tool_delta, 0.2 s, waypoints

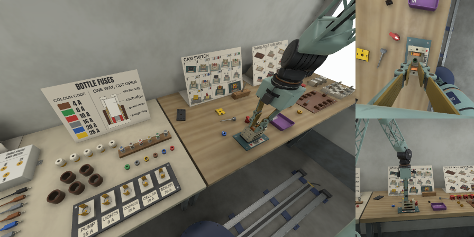R 393 495 422, 0 100 0, 44 0 -90, 22. Base. Camera 602, 0 72 69, 100 0 0

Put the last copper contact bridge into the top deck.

R500500511500500500495 B500500500
